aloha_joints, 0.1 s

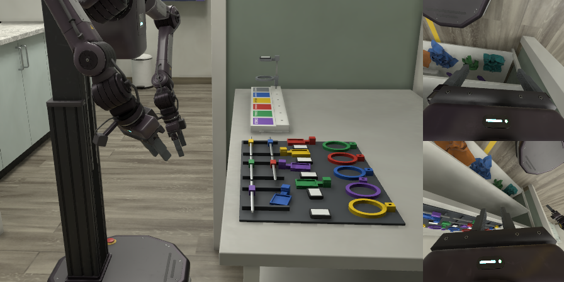R joints 34 128 -94 119 -6 32 47, 235 -464 894, 41 40 -82, -70 71 0, 32. L joints 41 65 -124 111 11 -43 96, 221 269 637, 29 0 -96, 0 100 0, 110. Torso joints 734. Base. Camera 387 -1558 1305, -3 94 -33, 100 2 -1
[0.711, 1.136, -2.171, 1.934, 0.195, -0.755, 1.683, 1.00, 0.599, 2.226, -1.639, 2.076, -0.107, 0.559, 0.825, 0.29, 0.734, 0.000, 0.000, 0.000]

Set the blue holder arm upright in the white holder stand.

[0.711, 1.136, -2.171, 1.934, 0.195, -0.755, 1.683, 1.00, 0.599, 2.226, -1.638, 2.076, -0.108, 0.558, 0.826, 0.29, 0.734, 0.002, -0.011, 0.115]
